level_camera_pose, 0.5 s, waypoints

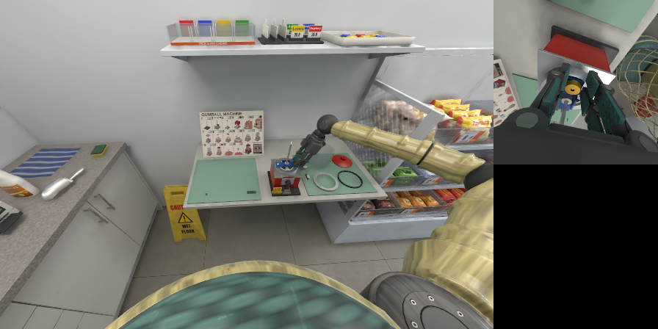R 277 594 640, -34 94 -2, 7 0 -100, 28. Base. Head -14 44. Camera 765, 0 69 72, 100 0 0
R569649410466594498507500400028 B500500500 E500500

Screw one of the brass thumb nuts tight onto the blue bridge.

R568649414479596479570500429019 B500500499
